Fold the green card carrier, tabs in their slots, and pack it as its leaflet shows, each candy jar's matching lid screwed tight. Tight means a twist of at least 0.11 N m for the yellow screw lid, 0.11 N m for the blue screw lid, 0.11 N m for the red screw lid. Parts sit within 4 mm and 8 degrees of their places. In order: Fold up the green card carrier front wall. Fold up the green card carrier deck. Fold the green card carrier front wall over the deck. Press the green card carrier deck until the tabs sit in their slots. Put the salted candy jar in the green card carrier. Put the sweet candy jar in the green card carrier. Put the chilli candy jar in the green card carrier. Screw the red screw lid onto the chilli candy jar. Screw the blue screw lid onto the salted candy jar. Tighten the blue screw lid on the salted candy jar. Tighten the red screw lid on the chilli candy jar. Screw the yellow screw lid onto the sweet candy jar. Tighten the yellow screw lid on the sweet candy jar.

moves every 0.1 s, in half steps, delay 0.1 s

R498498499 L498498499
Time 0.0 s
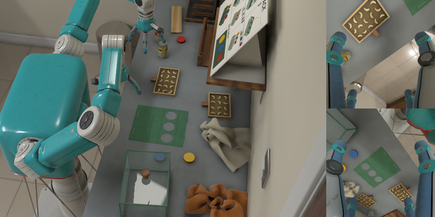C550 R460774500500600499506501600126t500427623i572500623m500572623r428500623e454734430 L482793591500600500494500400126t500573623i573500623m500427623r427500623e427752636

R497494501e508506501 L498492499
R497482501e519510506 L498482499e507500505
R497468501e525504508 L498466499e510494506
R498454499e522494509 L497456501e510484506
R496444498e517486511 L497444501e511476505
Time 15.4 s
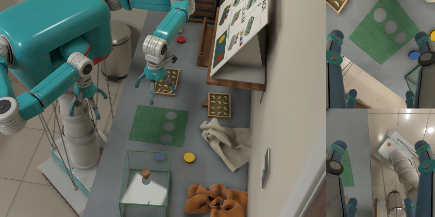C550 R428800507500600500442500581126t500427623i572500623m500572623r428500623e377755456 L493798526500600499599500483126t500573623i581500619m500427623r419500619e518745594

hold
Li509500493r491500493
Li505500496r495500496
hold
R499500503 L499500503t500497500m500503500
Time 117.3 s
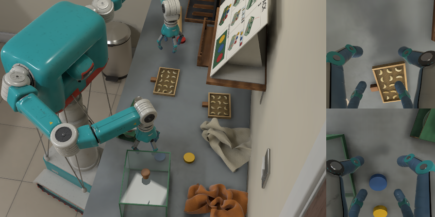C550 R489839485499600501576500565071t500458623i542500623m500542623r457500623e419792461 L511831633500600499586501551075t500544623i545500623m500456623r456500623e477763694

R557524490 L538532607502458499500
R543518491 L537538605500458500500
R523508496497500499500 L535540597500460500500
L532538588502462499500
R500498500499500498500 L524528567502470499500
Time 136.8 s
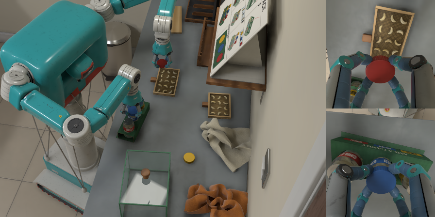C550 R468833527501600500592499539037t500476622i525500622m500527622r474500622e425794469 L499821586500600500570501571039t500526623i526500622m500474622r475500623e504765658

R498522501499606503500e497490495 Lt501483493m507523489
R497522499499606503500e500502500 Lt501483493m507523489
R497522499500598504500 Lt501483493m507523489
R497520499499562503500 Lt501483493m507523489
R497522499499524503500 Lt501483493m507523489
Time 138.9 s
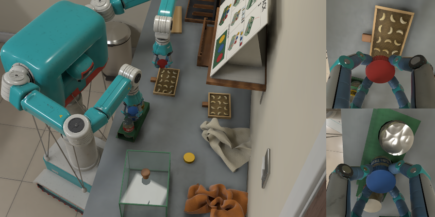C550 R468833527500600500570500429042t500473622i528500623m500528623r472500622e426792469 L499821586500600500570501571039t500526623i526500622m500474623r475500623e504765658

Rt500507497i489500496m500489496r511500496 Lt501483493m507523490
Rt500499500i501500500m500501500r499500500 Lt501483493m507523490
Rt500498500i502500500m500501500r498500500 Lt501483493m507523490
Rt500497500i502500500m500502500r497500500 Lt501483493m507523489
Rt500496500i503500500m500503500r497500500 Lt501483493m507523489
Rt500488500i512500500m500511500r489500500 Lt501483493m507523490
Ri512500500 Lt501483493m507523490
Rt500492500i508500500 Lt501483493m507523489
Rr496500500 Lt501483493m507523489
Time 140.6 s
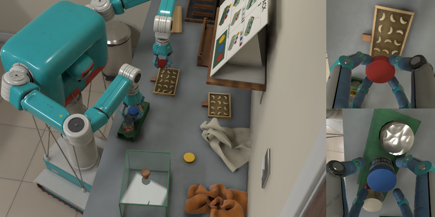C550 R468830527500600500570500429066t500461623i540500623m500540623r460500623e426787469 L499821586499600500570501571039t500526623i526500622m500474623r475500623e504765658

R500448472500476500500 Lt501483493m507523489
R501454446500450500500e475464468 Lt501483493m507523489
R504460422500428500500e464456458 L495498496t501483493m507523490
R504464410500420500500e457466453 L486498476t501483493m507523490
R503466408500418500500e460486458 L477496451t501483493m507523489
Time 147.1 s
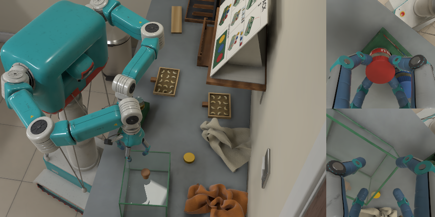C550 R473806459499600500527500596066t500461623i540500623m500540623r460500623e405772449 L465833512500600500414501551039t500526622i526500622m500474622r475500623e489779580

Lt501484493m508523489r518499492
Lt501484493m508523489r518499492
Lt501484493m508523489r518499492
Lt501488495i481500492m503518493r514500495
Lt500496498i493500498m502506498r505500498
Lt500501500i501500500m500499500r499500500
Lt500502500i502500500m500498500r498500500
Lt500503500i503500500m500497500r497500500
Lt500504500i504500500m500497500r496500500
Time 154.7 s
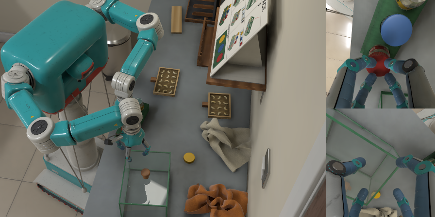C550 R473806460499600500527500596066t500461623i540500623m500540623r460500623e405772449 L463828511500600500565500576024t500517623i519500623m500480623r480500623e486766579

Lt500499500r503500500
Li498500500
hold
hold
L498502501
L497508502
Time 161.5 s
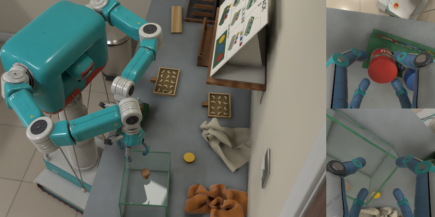C550 R473806459499600500527500596066t500461623i540500623m500540623r460500623e405772449 L463834510499600500432500573055t500534623i535500623m500465623r465500623e487778578

Lt500495500m500505500r506500500
Lt500495500i496500500m500505500r506500500
Lt500495500i496500500m500505500r506500500
Lt500501500i496500500m500505500r506500500
Li496500500m500505500r501500499
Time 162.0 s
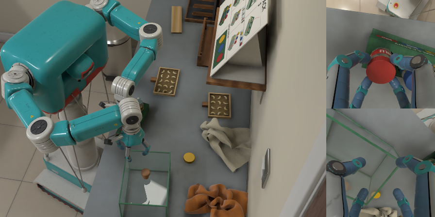C550 R473806459499600500527500596066t500461623i540500623m500540623r460500623e405772449 L463834510499600500432500573043t500528623i528500623m500472623r472500624e487778578

Li496500500m500499500r500500499
Lt500488497i486500495m500514495r516500494
Lt500477491i473500486m500528485r531500485
L498500501t500471485i464500476m500538475r540500474
L498510501t500473485m500537476r539500475
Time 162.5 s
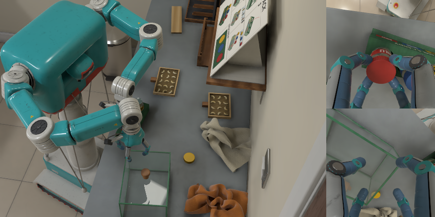C550 R473806459499600500527500596066t500461623i540500623m500540623r460500623e405772449 L464834510499600500432500573038t500526623i525500622m500475622r474500623e487778578

L498518501499504498500i465500478m500536477
L498518501500532500500
L498518501500562500500r538500476
L497518499500578500500
L497518499501576502500
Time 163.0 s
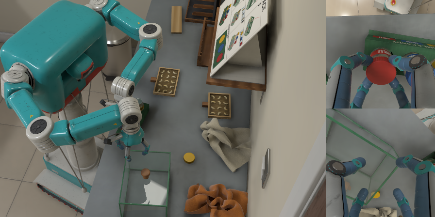C550 R473806460499600500527500596066t500461623i540500623m500540623r460500623e405772449 L463835510500600499456501590037t500526622i525500622m500475622r474500622e487779579

L497518499501550502500
hold
L497518499500506500500
hold
L497516499
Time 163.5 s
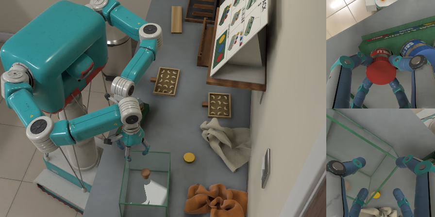C550 R473806460499600500527500596066t500461623i540500623m500540623r460500623e405772449 L463835510500600499483501599037t500526622i525500622m500475622r474500622e487779578

L497506499
L498496501
L504496500
L511496498
L517496497
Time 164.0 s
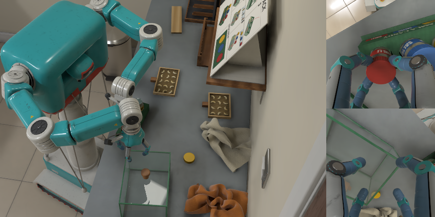C550 R473806459499600500527500596066t500461623i540500623m500540623r460500623e405772449 L465834510500600500484500599037t500526622i525500622m500475622r474500623e487779579

L517498497
L511498498
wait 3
Lt500486494i481500491m500520491r522500490
Lt500500501i499500500m500501500r501500500
Lt500501500i501500500m500499500r499500500
Lt500502500i502500500m500498500r498500500
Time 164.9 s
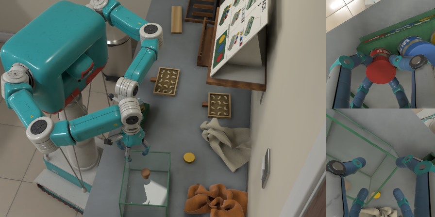C550 R473806459499600500527500596066t500461623i540500623m500540623r460500623e405772449 L467834510500600500484500599042t500528623i527500622m500473623r472500623e487779579

Lt500503499i503500500m500497500r497500500
hold
Lt500502500i502500500m500498500
Lt500501500
Lt500499500
Lt500501500i501500500m500498500r497500500
Lt500501501i502500501m500497501
Lt500502501i502500501
L498486501
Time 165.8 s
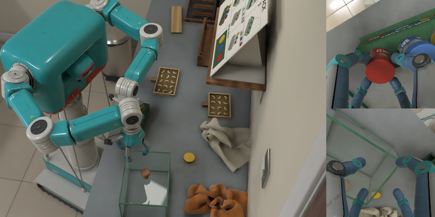C550 R473806459499600500527500596066t500461623i540500623m500540623r460500623e405772449 L467834510500600500484500599050t500532623i531500623m500468623r468500623e487779579

L498466501i501500500m500499500
L501452506i501500500
L503450517
L508458542
L518472572
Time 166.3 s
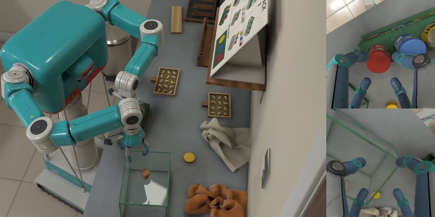C550 R473806459499600500527500596066t500461623i540500623m500540623r460500623e405772449 L468824514500600499484501599052t500533623i533500623m500467623r467500623e490773583

L525484596
L527490607
L526490610
L526490610
L526490610
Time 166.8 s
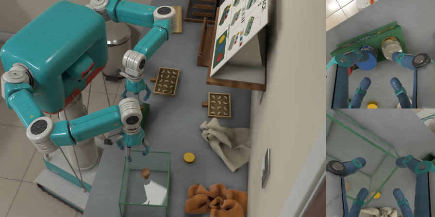C550 R473806459499600500527500596066t500461623i540500623m500540623r460500623e405772449 L475822538500600499484501599052t500533623i533500623m500467623r467500623e505772608

L526490610
L526490610
L528488609
L525490603
L523490597
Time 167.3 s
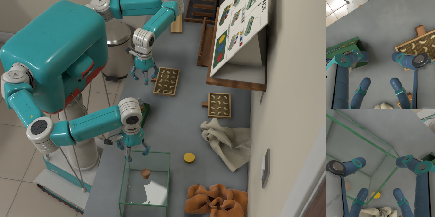C550 R473806459499600500527500596066t500461623i540500623m500540623r460500623e405772449 L482819568500600499484501599052t500533623i533500623m500467623r467500623e509772638

L518492580
L513494559
L508496534
L502496515
hold
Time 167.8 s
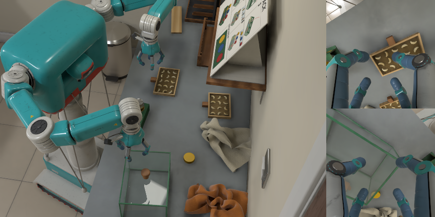C550 R473806459499600500527500596066t500461623i540500623m500540623r460500623e405772449 L487818584500600500484500599052t500533623i533500623m500467623r467500623e506771653

hold
L500498500
B501500504
B504500517
B508500536
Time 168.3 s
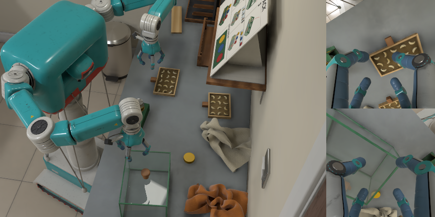C550 R476806460499600500526500597066t500461623i540500623m500540623r460500623e407772449 L487818585500600500482500598052t500533623i533500623m500467623r467500623e506771655

R502498504 L499498503 B512501551
R504498503500498500500 B514503559
L501498502 B515505559
B514507551
B512509534
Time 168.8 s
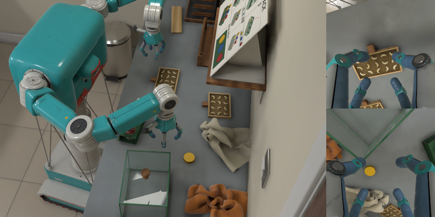C550 R507806479499600500502500600066t500461623i540500623m500540623r460500623e443772452 L489818603500600500460500592052t500533623i533500623m500467623r467500623e491771675

B508511516
R495498497 L499498496 B503512503
hold
hold
hold
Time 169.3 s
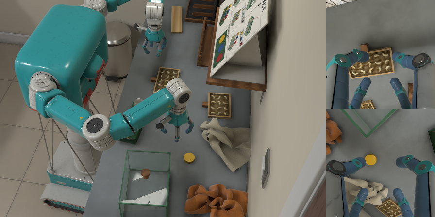C550 R512806481500600500499500600066t500461623i540500623m500540623r460500623e448772452 L490818605500600500457500590052t500533623i533500623m500467623r467500623e490771677

hold
hold
L496496501
R498496500
hold
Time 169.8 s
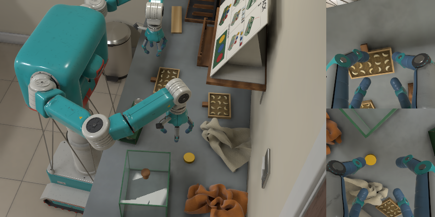C550 R512806481499600500499500600066t500461623i540500623m500540623r460500623e448772453 L490818605500600500457500590052t500533623i533500623m500467623r467500623e490771677

hold
R511516503500472500500t500496500i504500501m500504501r496500500 B500500500
R525536508500444500500
R535554510500426500500i503500500m500503500
R537562509500418498500
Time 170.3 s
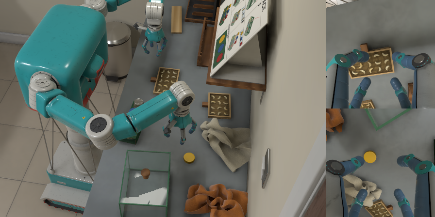C550 R518815483499600500458500591073t500457623i543500624m500543623r457500623e452776456 L490818605500600500457500590052t500533623i533500623m500467623r467500623e490771677

R534570506500416498500
R530578503500418498500
R524582496500428498500
R517580494500438500500
R511566493500450500500
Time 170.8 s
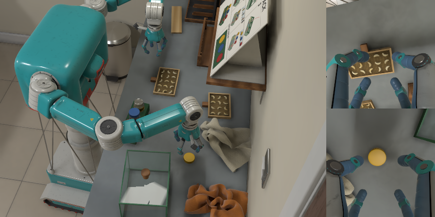C550 R525835482500600500413500549073t500457623i543500623m500543623r456500623e456787461 L490818605500600500457500590052t500533623i533500623m500467623r467500623e490771677

R507548496500464498500
R503524497500480498500
hold
hold
hold
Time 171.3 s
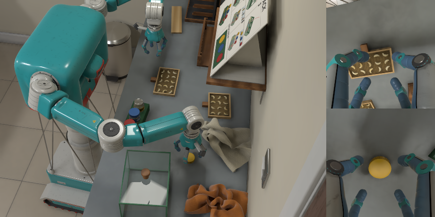C550 R526842482500600500406500533073t500457623i543500623m500543623r456500623e456790462 L490818605500600500457500590052t500533623i533500623m500467623r467500623e490771677

R498516500t500504500i496500500m500496500r504500500e500502500
R498534500t500505500i495500500m500495500r505500500
R500538502t500505500i495500500m500495500r505500500
R500532502t500504499i494500499m500494499r506500499
R498518500t500511497i484500496m500484496r516500496
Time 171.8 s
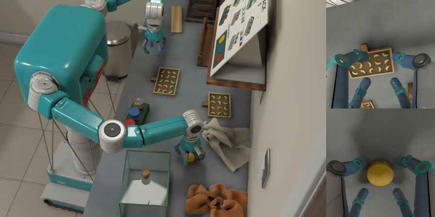C550 R526850482500600500406500534060t500463623i537500623m500537623r463500623e456793463 L490818605500600500457500590052t500533623i533500623m500467623r467500623e490771677

Rt500501500i499500500m500500501r501500500
R498498500t500497501i504500501m500504501
hold
Rt500504500i496500500m500496500r504500500
R498496500t500505500i495500500m500495500r505500500
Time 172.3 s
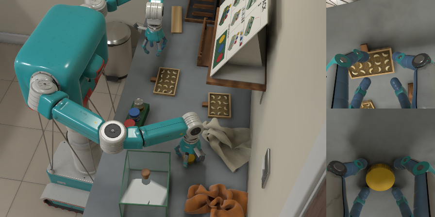C550 R526851482500600500406500534059t500464623i536500623m500536623r464500623e456794463 L490818605500600500457500590052t500533623i533500623m500467623r467500623e490771677

Rt500505500r505500500
Rt500505500i496500500m500495500r505500500
Rt500505500i496500500r505500500
Rt500505500i496500500m500496500r505500500
Rt500505500i496500500m500496500r505500500
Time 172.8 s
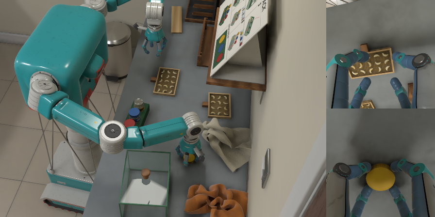C550 R526851482500600500406500534043t500472623i529500623m500529623r472500623e456794463 L490818605500600500457500590052t500533623i533500623m500467623r467500623e490771677

Rt500501500i496500500m500495500r502500500
Rt500504498i494500498m500494498r506500498
Rt500510496i485500494m500485494r515500494
Rt500517493i477500490m500477490r524500489
Rt500517492i477500489m500477489r524500488
Rt500517493i477500490
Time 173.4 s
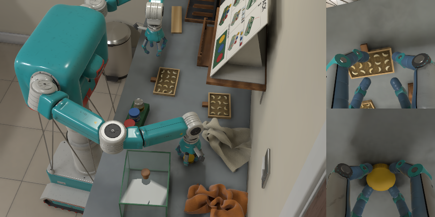C550 R526851482500600500406500534039t500474623i527500622m500527623r474500623e456794463 L490818605500600500457500590052t500533623i533500623m500467623r467500623e490771677

Rt500516493r523500489
hold
hold
R497476503500498500500
R492452510500492500500
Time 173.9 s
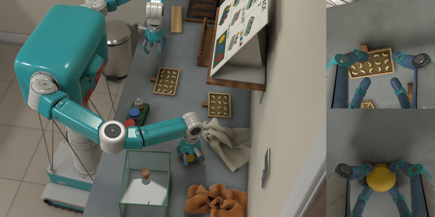C550 R526849482500600500406500533039t500474623i527500622m500526622r475500622e456793463 L490818605500600500457500590052t500533623i533500623m500467623r467500623e490771677

R480432526500478500500
R467428543500462500500
R458424556500450500500
R448424566500446500500
R439434571500446500500
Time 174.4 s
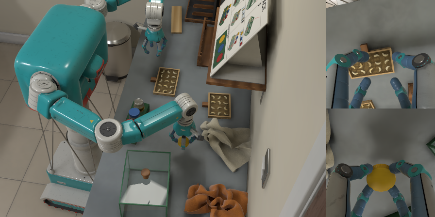C550 R517831494501600500400501498039t500474623i527500622m500526622r475500622e454785459 L490818605500600500457500590052t500533623i533500623m500467623r467500623e490771677

R434446576502444500500e494474491
R429460579502444501500e500478500
R426466582500446502500
R424472583500446500500
R424476583500446500500
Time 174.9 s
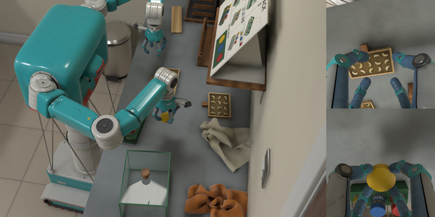C550 R498820515501600500414501449039t500474623i527500622m500526622r475500622e454780459 L490818605500600500457500590052t500533623i533500623m500467623r467500623e490771677

R421482581500446502500
R420488577500448502500
R423490573502450500500
R429492565502456500500
R446496548500466500500
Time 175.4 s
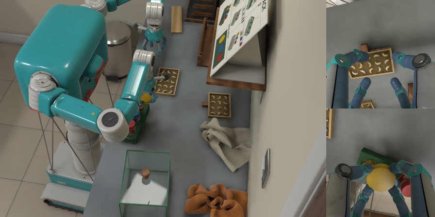C550 R477818537501600501450501414039t500474623i527500622m500526622r475500622e459779467 L490818605500600500457500590052t500533623i533500623m500467623r467500623e490771677

R463498534500476500500
R482498517
R493496506500498502500
hold
hold
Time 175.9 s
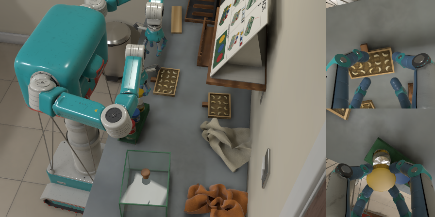C550 R474818540501600501456501410039t500474623i527500622m500526622r475500622e460779470 L490818605500600500457500590052t500533623i533500623m500467623r467500623e490771677

R494516499497500488500
R488534501493500479500
R484542502492500475500
R486540503492500477500
R492530502496500484500
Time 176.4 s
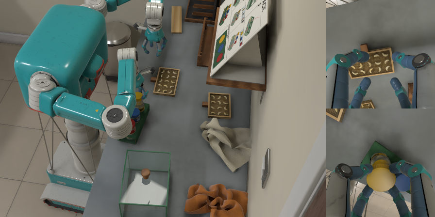C550 R472827540518598495457503410038t500474623i527500622m500526622r475500622e461781471 L490818605500600500457500590052t500533623i533500623m500467623r467500623e490771677

R496520501
R498512500500500498500
R502508500
R506502499
R509500496500500502500
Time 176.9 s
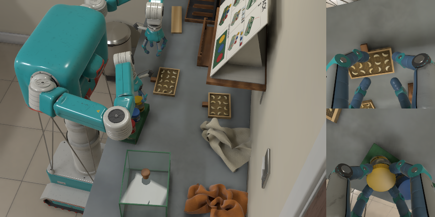C550 R472830540520598494457504410038t500474623i527500622m500526622r475500622e461783471 L490818605500600500457500590052t500533623i533500623m500467623r467500623e490771677

R507498496502500510500i477499489r522499490
R506498499504500517500
R504500499508500523500
R504502499508500525500
R500504500504500517500
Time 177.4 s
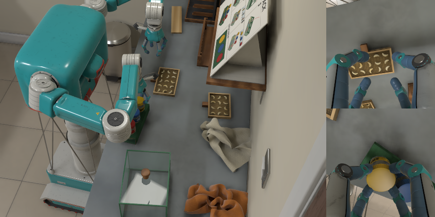C550 R474831539502600500456501410038t500474623i527500622m500526622r475500622e460786469 L490818605500600500457500590052t500533623i533500623m500467623r467500623e490771677

R496508501502506508500
R496506501500542502500
R498506500500582500500e500498500
R500506500500602500500i478499490r522499490
R500506500500606502500
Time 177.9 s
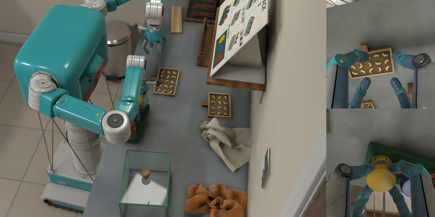C550 R474831540501600500414501450038t500475622i526500622m500526622r475500622e460786469 L490818605500600500457500590052t500533623i533500623m500467623r467500623e490771677

R500506500500606502500
R500506500498606500500
R500506500498606500500
R500506500500606500500
R501506498500606502500
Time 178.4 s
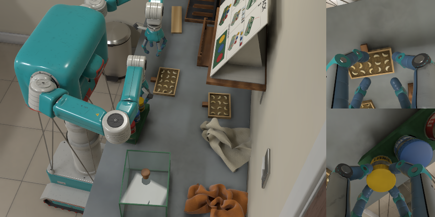C550 R474832539501600500410500543038t500475622i526500622m500526622r475500622e460787469 L490818605500600500457500590052t500533623i533500623m500467623r467500623e490771677

R501506498500606502500i478499490r522499490
R500506498500606500500i478499490r522499490
R500506498498606500500i478499490r522499490e500498498
R499506496499606502500i478499490r522499490
R499506496500606500500i478499490r522499490
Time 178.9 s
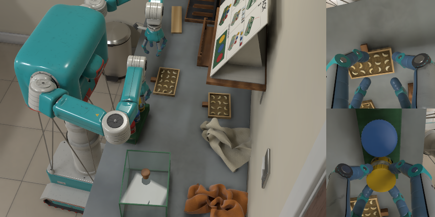C550 R474832539500600500474500597038t500475622i526500622m500526622r475500622e460786468 L490818605500600500457500590052t500533623i533500623m500467623r467500623e490771677

R499506496500606500500i478499490r522499490
R497506497500606500500i478499490r522499490
R498506499500606500500i478499490r522499490
R498506499500606500500i478499490r522499490
R497506497500606502500i478499490r522499490
